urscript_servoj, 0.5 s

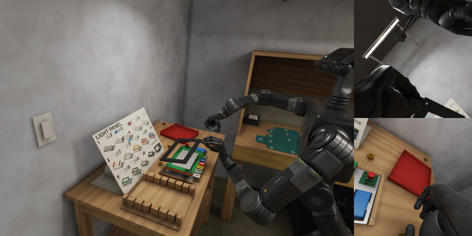R joints 86 39 -90 105 48 -83 84, 525 -160 120, 1 0 -100, 97 -25 1, 18, tips 17 24 107, 17 70 107, 6 43 74, -10 41 66, -22 39 59. L joints 32 19 -75 89 -100 -76 95, 503 35 140, 98 15 9, 4 26 -97, 0, tips 17 -39 124, 20 -56 126, 4 -52 125, -12 -48 122, -27 -49 109. Torso joints 359. Base. Camera 217 967 656, 41 -83 -37, -88 -47 6
servoj([1.4925, 0.6873, -1.5787, 1.8390, 0.8420, -1.4408, 1.4663]) # right
rq_move(208) # right
set_thumb([0.017, 0.024, 0.107]) # right
set_index([0.017, 0.070, 0.107]) # right
set_middle([0.006, 0.043, 0.074]) # right
set_ring([-0.010, 0.041, 0.066]) # right
set_little([-0.022, 0.039, 0.059]) # right
servoj([0.5580, 0.3390, -1.3038, 1.5587, -1.7377, -1.3308, 1.6601]) # left
rq_move(255) # left
set_thumb([0.017, -0.039, 0.124]) # left
set_index([0.020, -0.056, 0.126]) # left
set_middle([0.004, -0.052, 0.125]) # left
set_ring([-0.012, -0.048, 0.122]) # left
set_little([-0.027, -0.049, 0.109]) # left
set_torso([0.359])
set_base([0.000, 0.000, 0.0000])

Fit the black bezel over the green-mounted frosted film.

servoj([1.4926, 0.6878, -1.5786, 1.8399, 0.8421, -1.4407, 1.4666]) # right
rq_move(207) # right
set_index([0.016, 0.070, 0.107]) # right
set_middle([0.006, 0.044, 0.073]) # right
set_ring([-0.010, 0.041, 0.065]) # right
set_little([-0.021, 0.039, 0.059]) # right
servoj([0.5770, 0.1635, -1.3896, 1.1728, -1.9673, -1.5204, 1.8067]) # left
set_thumb([0.016, -0.055, 0.117]) # left
set_index([0.020, -0.040, 0.119]) # left
set_middle([0.004, -0.046, 0.122]) # left
set_ring([-0.012, -0.047, 0.122]) # left
set_base([0.000, 0.000, 0.0006])
